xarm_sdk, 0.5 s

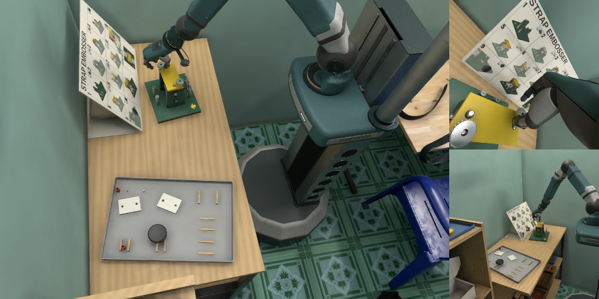R 561 -251 157, -5 -20 -98, 98 -19 -1, 23, tips 10 18 125, 15 68 125, 7 44 74. Base. Camera 580 618 1083, -17 -46 -87, -97 21 8
arm.set_servo_cartesian([561.2, -250.8, 156.6, -179.6, 12.1, 79.0])
arm.set_gripper_position(202)
arm.move_thumb(10.0, 17.9, 124.7)
arm.move_index(15.2, 67.9, 125.2)
arm.move_middle(6.6, 43.6, 73.9)
base.move(0.0, 0.0, 0.0)

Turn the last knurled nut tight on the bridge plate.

arm.set_servo_cartesian([548.4, -283.8, 156.6, -179.8, 12.2, 75.2])
arm.set_gripper_position(136)
arm.move_thumb(15.5, 25.4, 124.5)
arm.move_index(15.0, 67.1, 125.1)
arm.move_middle(6.6, 43.7, 73.9)
base.move(0.3, 0.0, 0.1)
